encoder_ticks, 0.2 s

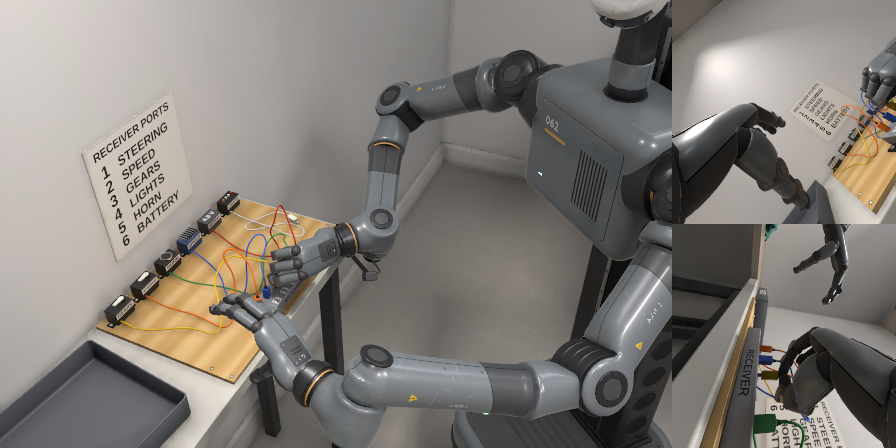R joints 39 57 -70 107 -41 -59 52, 642 -160 62, 81 -49 -33, 59 71 39, 0, tips 18 38 108, 24 51 109, 6 44 65, -13 42 58. L joints 43 24 -6 72 108 -53 -83, 741 67 151, 54 -68 -50, -3 58 -82, 96, tips 17 13 122, 29 -106 123, 6 -107 125, -18 -107 121. Torso joints 572. Camera 842 789 929, -26 -74 -62, -93 37 -5
2495,2698,1250,3264,1580,1375,2640,0,18,38,108,24,51,109,6,44,65,-13,42,58,2536,2322,1983,2869,3277,1443,1105,96,17,13,122,29,-106,123,6,-107,125,-18,-107,121,572

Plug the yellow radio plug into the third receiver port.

2494,2696,1249,3261,1579,1376,2641,0,19,45,105,24,44,105,6,45,64,-13,42,58,2537,2322,1983,2868,3277,1442,1104,96,17,13,122,29,-106,123,6,-107,125,-18,-107,121,571
